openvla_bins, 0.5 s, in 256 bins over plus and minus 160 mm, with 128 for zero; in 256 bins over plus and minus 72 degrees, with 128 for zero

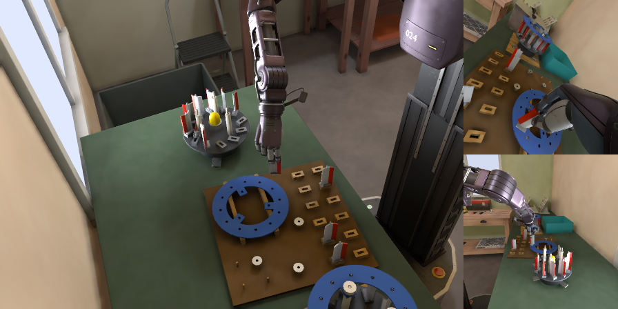R 112 6 1148, 9 69 72, -16 73 -67, 1, tips 13 33 105, 20 46 106, 5 47 105, -8 34 50, -18 34 45. Base. Camera 1853, -9 -68 -73

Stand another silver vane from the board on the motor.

60 81 154 130 152 154 0 128 128 128 128 128 128 128 128 128 128 128 128 128 128 128 128 128 128
